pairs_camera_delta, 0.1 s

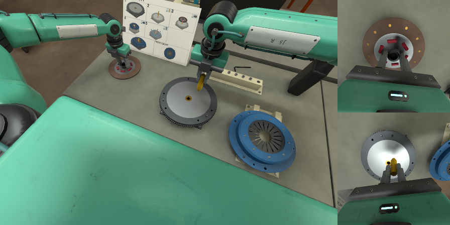R 129 -129 536, 0 47 88, 92 35 -18, 18. L -246 -265 765, 0 48 88, 92 35 -19, 35. Base. Camera 1391, 0 -47 -88

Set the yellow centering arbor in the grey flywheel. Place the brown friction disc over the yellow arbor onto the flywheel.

R: position x=-30 y=+8 z=-1 rotation rx=+0.1 ry=-0.2 rz=+0.1 grip=-9 | L: position x=+0 y=+0 z=+0 rotation rx=+0.1 ry=+0.1 rz=+0.0 grip=-15 | base forward=+0 left=+0 turn_left=+0.0
